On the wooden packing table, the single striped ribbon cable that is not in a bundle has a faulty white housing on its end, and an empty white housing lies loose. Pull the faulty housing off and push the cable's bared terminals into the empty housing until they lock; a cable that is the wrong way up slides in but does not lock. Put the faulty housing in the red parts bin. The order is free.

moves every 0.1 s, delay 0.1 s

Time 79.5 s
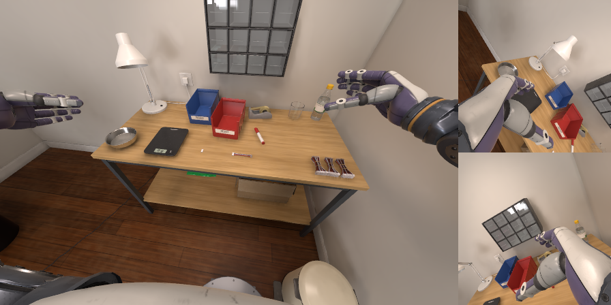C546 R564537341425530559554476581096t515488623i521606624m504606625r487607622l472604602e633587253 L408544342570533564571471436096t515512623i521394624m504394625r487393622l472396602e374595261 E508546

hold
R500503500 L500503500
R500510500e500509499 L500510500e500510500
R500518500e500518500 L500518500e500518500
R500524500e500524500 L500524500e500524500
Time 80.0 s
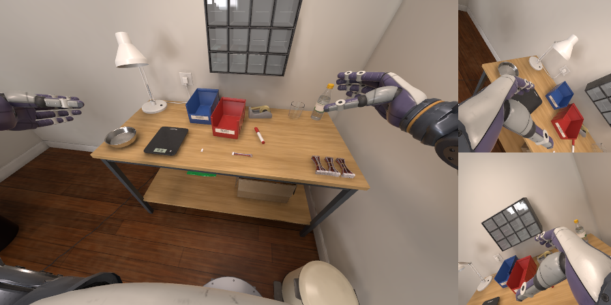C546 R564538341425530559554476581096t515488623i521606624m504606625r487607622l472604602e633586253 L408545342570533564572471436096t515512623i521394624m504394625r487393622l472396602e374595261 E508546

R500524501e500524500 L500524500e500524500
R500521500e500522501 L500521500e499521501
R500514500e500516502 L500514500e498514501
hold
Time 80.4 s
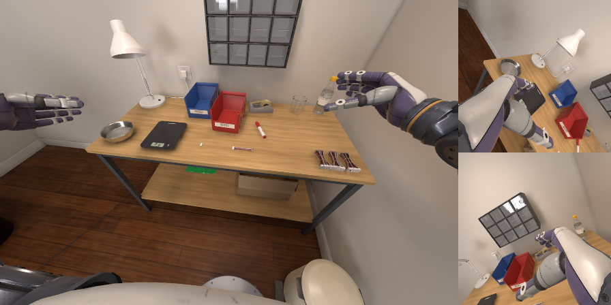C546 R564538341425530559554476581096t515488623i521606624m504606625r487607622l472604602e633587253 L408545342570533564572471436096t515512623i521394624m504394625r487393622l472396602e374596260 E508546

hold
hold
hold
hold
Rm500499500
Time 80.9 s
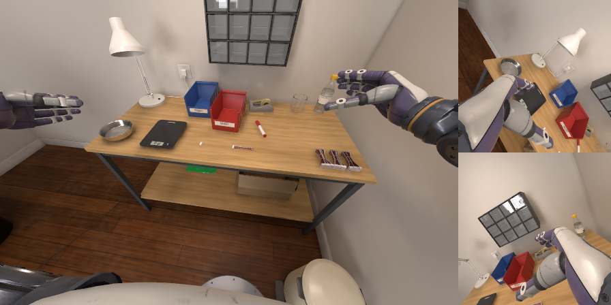C546 R564537341425530559554476581096t515488623i521606624m504606625r487607622l472604602e633587253 L408544342570533564572471436096t515512623i521394624m504394625r487393622l472396602e374595261 E508546

Ri498500500m500488501r500494501l500499500
Ri496500500m500457488r500467498l502482507
Ri495500500m502442464r502438474l505451500
Rm502455454r502444453l507437475
Ri498500500m502479465r503468451l505455455
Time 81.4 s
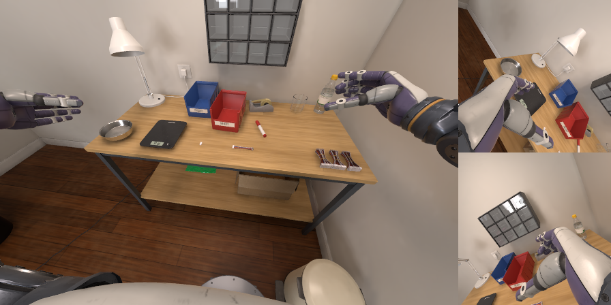C546 R564537341425530559554476581082t515488623i517606624m504564613r487571618l474583609e633587253 L408544342570533564572471436096t515512623i521394624m504394625r487393622l472396602e374595261 E508546

Rl503483458
Rm500498493r500499491l500499479
Rm500500495r501500498l501500496
Rr501500498l501500498
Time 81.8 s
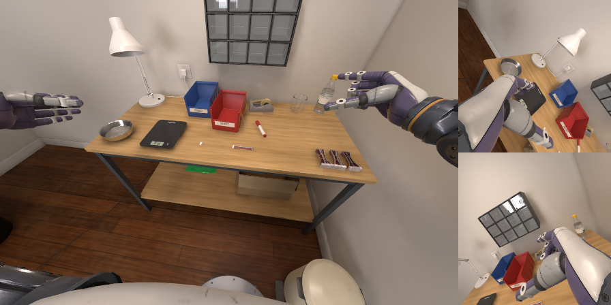C546 R564537341425530559554476581072t515488623i516605624m506543578r490539570l478538562e633587253 L408544342570533564572471436096t515512623i521394624m504394625r487393622l472396602e374595261 E508546

Li498500500m500512501r500507501l500501500
Rr500500498l500501498 Li496500500m500543488r500533498l502518507
Rr500500498 Li495500500m501559464r502561474l505549500
Lm502545454r502555453l507563475
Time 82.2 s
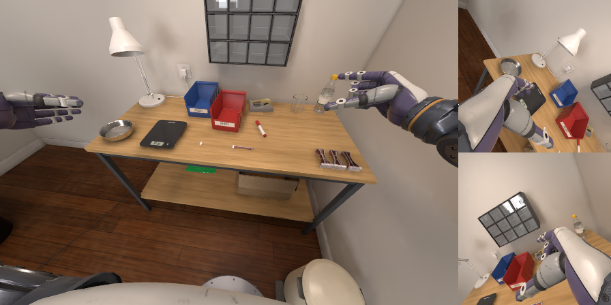C546 R564537341425530559554476581072t515488623i516605624m506544574r491539568l479538560e633587253 L408544342570533564571471436094t515512623i519394624m504410625r487404623l472400604e374595261 E508546

Rr500501499 Li498500500m502521465r504532452l505545455
Lm501505485r502506471l503516461
Lm501502493r500501491l501501481
Lm500500495r500500494l501499493
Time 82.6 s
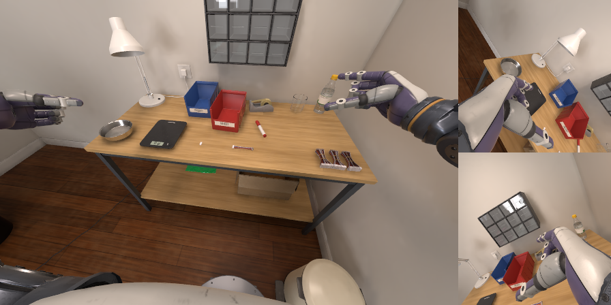C546 R564537341425530559554476581072t515488623i516605624m506544574r491540567l479539560e633587253 L408544342570533564572471436071t515512623i516396624m506456580r490460575l478462573e374595261 E508546

Ll501500495
R498500500500499502500 Lr500500498l501500498
R494499499499497504500 Lr500500499l500500499
R490498499497495508500e500499503
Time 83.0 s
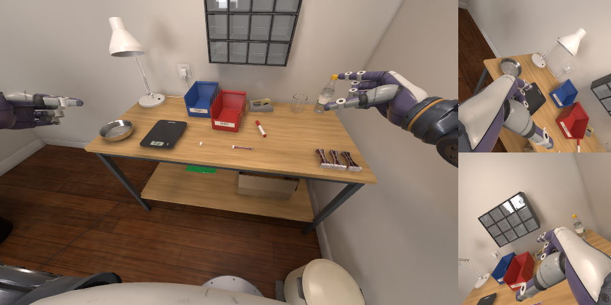C546 R563537341424529558553477581072t515488623i516605624m506544574r491540567l479539560e633587253 L408544342570533564572471436072t515512623i516395624m506456574r490460566l479461560e374595261 E508546

R485496499496492512500e500498504
R482495498495490516500e499499504
R478493496494487519500e498500505
R476491495492485523500e497500507
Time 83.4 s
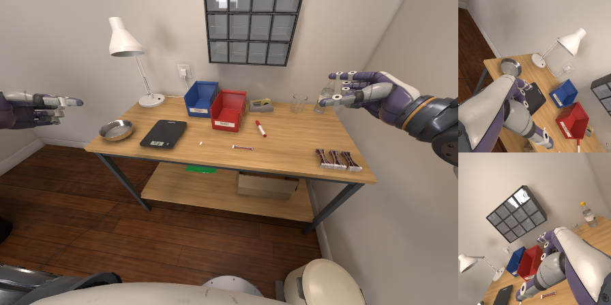C546 R558536340415519549548489587072t515488623i516605624m506544574r491540567l479539560e632587255 L408544342570533564572471436072t515512623i516395624m506456574r490460566l479461560e374595261 E508546

R475488494489483527500e497500509
R475484494487482531500e496500510
R477480493485481533500e496500511
R479476494482479537500e495499512
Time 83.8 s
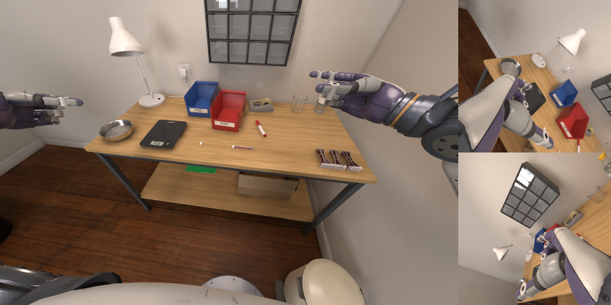C546 R547530337404491528526516595072t515488623i516605624m506544574r491540567l479539560e631587258 L408544342570533564572471436072t515512623i516395624m506456574r490460566l479461560e374595261 E508546

R483474495478478539500e495499513
R488472498475478541500e495498513
R493471502473477543500e494498514
R499471508470476545500e494498515
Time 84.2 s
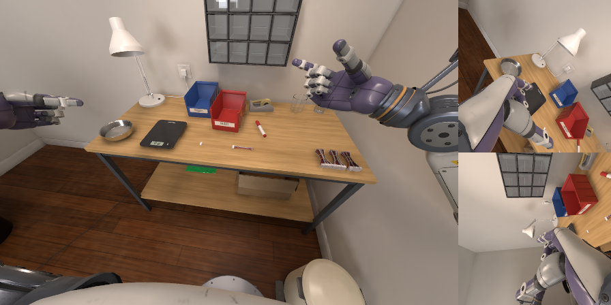C546 R540517334417446510480546587072t515488623i516605624m506544574r491540567l479539560e629586264 L408545342570533564572471436072t515512623i516395624m506456574r490460566l479461560e374596261 E508546

R505473515467476546500e493497516
R509477523464476547500e492497517
R512483530461476547500e492496517
R513491537459475548500e491495517
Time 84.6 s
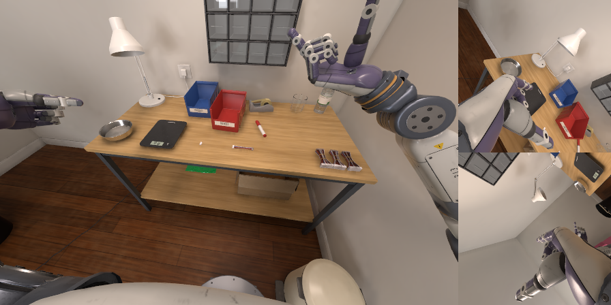C546 R543505340461411523425545548072t515488623i516605624m506544574r491540567l479539560e626585270 L408544342570533564572471436072t515512623i516395624m506456574r490460566l479461560e374595261 E508546

R513500543458476548500e491494517
R511510549456478548500e491493518
R508520551455480548500
R504531551454482546500
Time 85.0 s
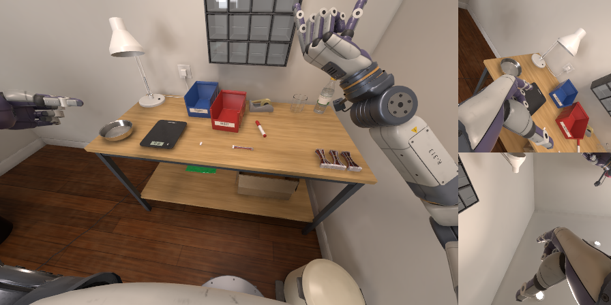C546 R550504359504427568400497503072t515488623i516605624m506544574r491540567l479539560e623583277 L408544342570533564572471436072t515512623i516395624m506456574r490460566l479461560e374596261 E508546

R500540549454485545500e491491516
R496548544455488544500e491490515
R492553538455492542500e491490515
R489558531455494540500e492488514
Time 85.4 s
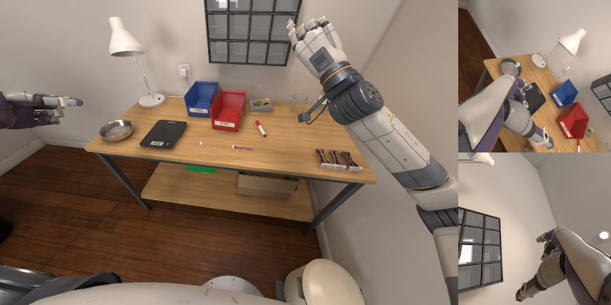C546 R551522380514489598422438504072t515488623i516605624m506544574r491540567l479539560e619579284 L408544342570533564572471436072t515512623i516395624m506456574r490460566l479461560e374595261 E508546

R486560523456497537500e493488513
R485560515458501534500e492488513
R486558508459504529500e492489512
R488555502461506525500e493488511
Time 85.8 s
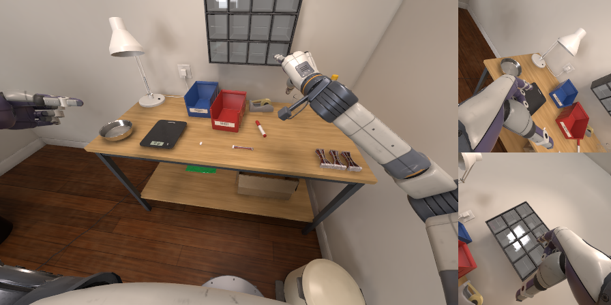C546 R545548390498551586461421547072t515488623i516606624m506544574r491540567l479539560e616575289 L408544342570533564572471436072t515512623i516395624m506456574r490460566l479461560e374595261 E508546

R490550497463508522500e493489510
R491546492466509518500e492490510
R491541488469509515500e493489509
R493535486472509512500e493492508
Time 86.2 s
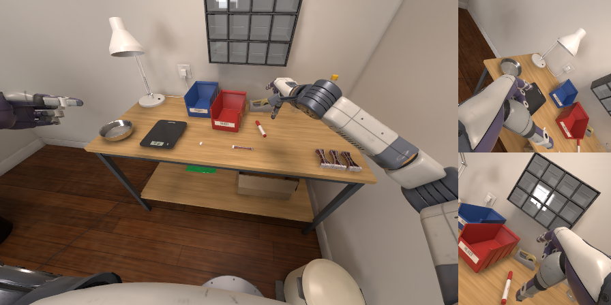C546 R540571388482584550490447585072t515488623i516606624m506544574r491540567l479539560e613571294 L408544342570533564572471436072t515512623i516395624m506456574r490460566l479461560e374595261 E508546

R494530486475509509500e494492507
R495525486478508507500e494492507
R496520486481507505500e496493505
R496515488485506504500e496496504
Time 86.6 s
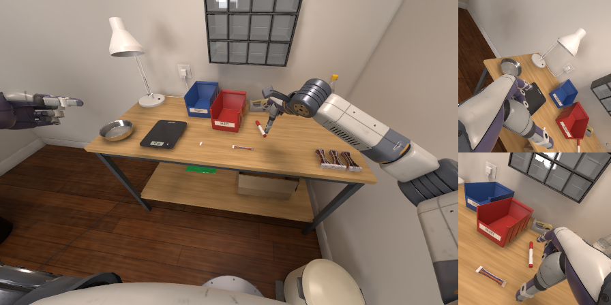C546 R537584381473594521507480598072t515488623i516606624m506544574r491540567l479539560e611568296 L408544342570533564572471436072t515512623i516395624m506456574r490460566l479461560e374595261 E508546

R497511490488505503500e497496503
R498508493491503502500e498497502
R499504496495502501500e499499501
Re499499501
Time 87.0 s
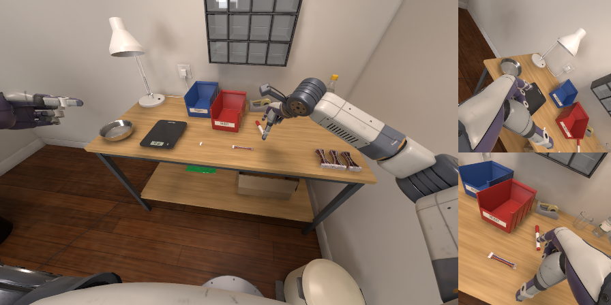C546 R536589377470595506515498599072t515488623i516606624m506544574r491540567l479539560e609567298 L408545342570533564572471436072t515512623i516395624m506456574r490460566l479461560e374596261 E508546

hold
hold
R499506502t500511501i500489501 L511504509506503512500t500489501i500511501
R498511503 L523508518513505523500
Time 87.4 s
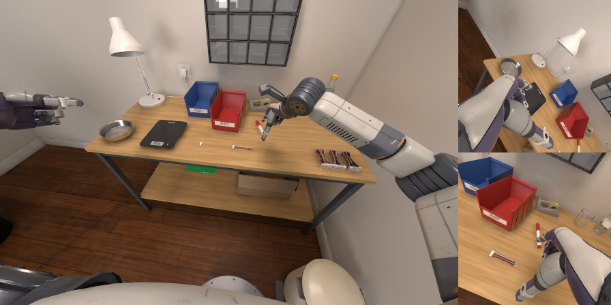C546 R536590376469595505516500599072t515488623i516606624m506544574r491540567l479539560e609566298 L408545342570533564571471436072t515512623i516395624m506456574r490460566l479461560e374596261 E508546

R498514504t500513501i500487500 L529511523516506529500t500487501i500513500
R498514504t500510497i499487489 L527510521517506530500t500490497i499513489
R497514504t500511491i500486484 L525509519517507531500t500489491i500514484
R497513503t501513483i501489484 L524508517517507530500t501487483i501511484e498499494
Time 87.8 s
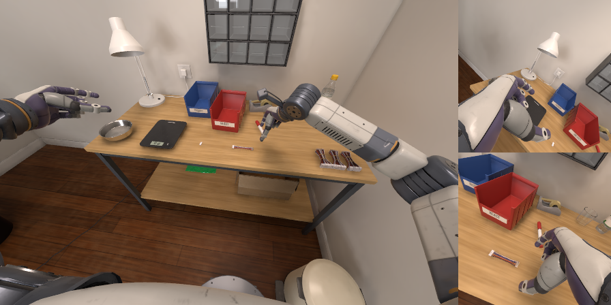C546 R535595378470595505515500599049t515502624i515588623m506544574r491540567l479539560e608569298 L417549350561544566569511429048t515498624i515412623m506456574r490460566l479461560e374597259 E508546

R497513504t501509485i502490491 L523508517517506529500t501491485i502510491
R497514504t501511490i502490497 L523509516517506530500t501489490i502511497
R497513504t500511497i500495500 L522509516516507530500t500489497i501512500
R497513504t500507499i500496500 L521509515516507530500t501488499i501510501
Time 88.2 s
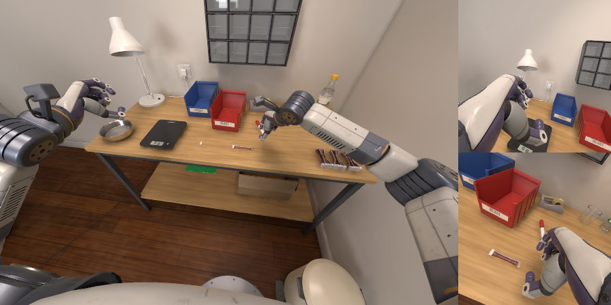C546 R534600379470595505515500599027t517516607i517573607m506544574r491540567l479539560e607571298 L426552357547551572549553431027t517484607i517427607m506456574r490460566l479461560e374596258 E508546

R497513504t500504499i500495499m500500499r499500498l500500499 L520509515516507529500t501491500i500505501
R498514504500499500500t500499500i500498500m501500500r499500500 L520509515517506529500i500503500e498495503
R497514503t500499500 L521509515517507529500t500496500
R497513503t500503499i500496499r501500500 L521509515516507529500t499501498i501507497m500500499r500500499l500500499
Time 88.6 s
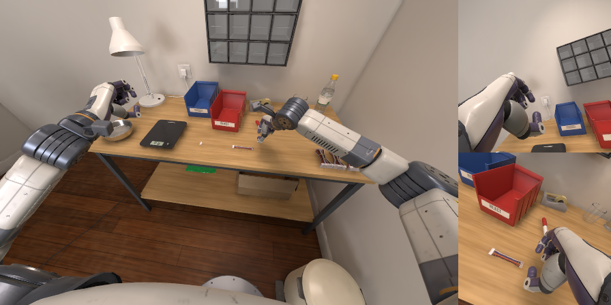C546 R533605381470595505515500599017t517524606i517568607m506543574r490540566l479539559e605574299 L434556364532551580514581443010t518471607i518436608m506457574r490460566l479461560e373594259 E508546

R497514504t501511496i502489495m500500497r500500497l500501498 L521510515516507529500t500501500i500501500m500500501r500500499
R498513504t500502499i500498499m499500500r500500499l501500500 L521510516516506529500t501498498i501504498m500500499
R497513504t500498501i499505502r500500501l500500501 L522510517517507530500t501490496i501507496m500500497r500500497l501499498
R497513504e497503501 L522510517517507530500t500498500i500498500m500499500r500500501l501500500
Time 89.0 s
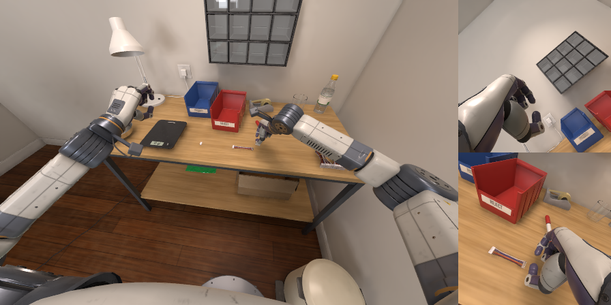C546 R532611382470595504514500599007t517530604i518561604m507543572r490540564l479539558e604577299 L442559370520542588473589464007t517470606i518439607m506457574r490460565l478461559e372591263 E508546

R497514504m500500501l500500501 L523512518516507529500m500500502
R497513504 L523512519515507528500i499494503m500500502r500500502
R498512503 L522511519514506526500m500500501l500500501
R499510503 L520510517512505522500
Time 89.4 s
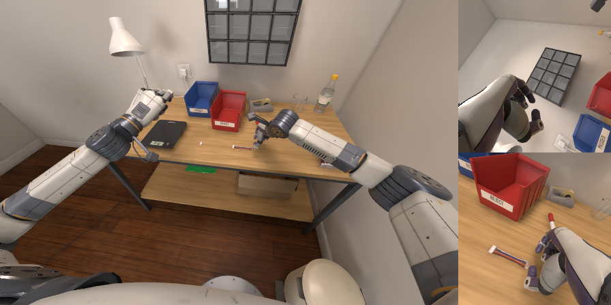C546 R530616384469595504514500599016t517525606i517569608m506543574r490540566l479539560e602578299 L451563378514528595436576487005t517468606i518438607m506457574r490460566l479461559e373588272 E508546

R499507502 L516508512509504516500
R499505501 L511505508506503511500
L505502504503502506500
L501500502
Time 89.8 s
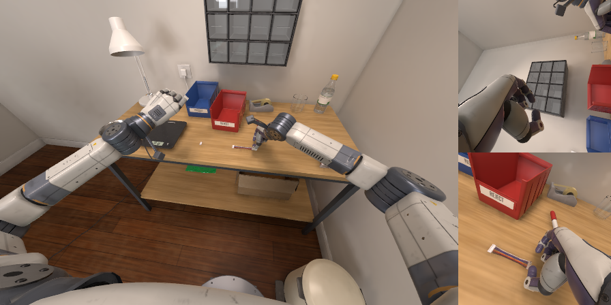C546 R530619385469595504514500599016t517525606i517569608m506543574r490540566l479539560e601580299 L458566383514518597418558501006t517468606i518437608m506456574r490460566l479461560e374586279 E508546

hold
L500500500
hold
R499506500
R498516499
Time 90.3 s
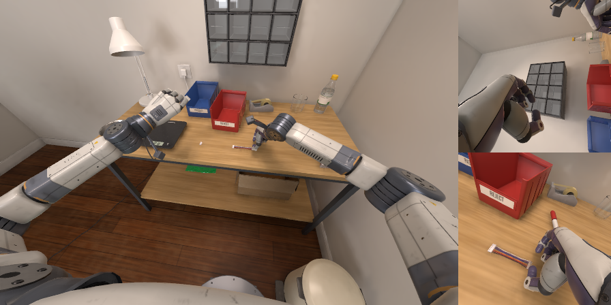C546 R530620385469595505515500599016t517525606i517569608m506543574r490540566l479539560e601580299 L458566384514518597417556502006t517468606i518437608m506456574r490460566l479461560e374585280 E508546

R497521498
R498516499
R499510500
R500508500
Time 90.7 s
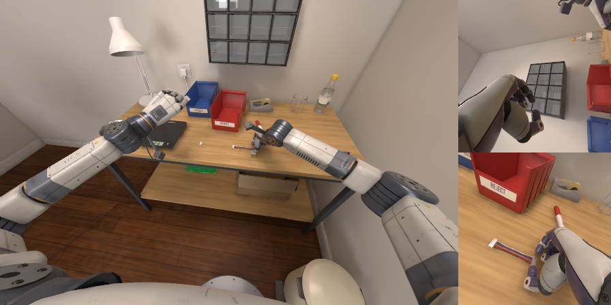C546 R529626384469595504515500599016t517525606i517569608m506543574r490540566l479539560e600583299 L458566384514518597417556502006t517468606i518437608m506456574r490460566l479461560e374585280 E508546

R500506500
hold
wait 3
Rt501505501i501495500
hold
